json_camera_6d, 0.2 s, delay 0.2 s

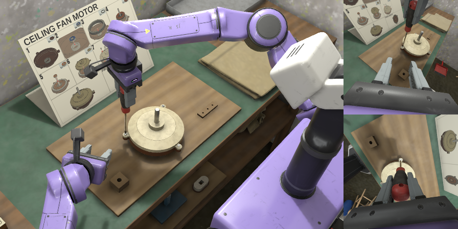R -125 -48 1193, -4 63 77, -59 -64 50, 33. L -183 97 1087, 15 -24 96, 97 21 -10, 42. Base. Camera 1924, 8 -65 -75
{"right": {"position": [-0.125, -0.048, 1.193], "rotation": [-0.810, 0.434, -0.395, -0.586, -0.642, 0.495], "gripper": 0.033}, "left": {"position": [-0.183, 0.097, 1.087], "rotation": [0.180, -0.948, -0.262, 0.973, 0.211, -0.095], "gripper": 0.042}, "base": [0.000, 0.000, 0.000]}

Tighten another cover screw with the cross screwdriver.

{"right": {"position": [-0.125, -0.049, 1.192], "rotation": [0.036, 0.789, -0.614, -0.996, -0.018, -0.082], "gripper": 0.000}, "left": {"position": [-0.183, 0.097, 1.087], "rotation": [0.180, -0.948, -0.262, 0.973, 0.211, -0.095], "gripper": 0.042}, "base": [0.000, 0.000, 0.000]}
